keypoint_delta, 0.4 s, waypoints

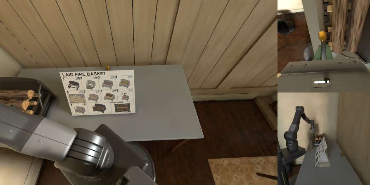R -733 561 278, 1 100 0, -2 0 100, 12. Base. Camera 810, 0 83 55, 100 0 0

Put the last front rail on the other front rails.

R498524498501501511502501487 B500500500
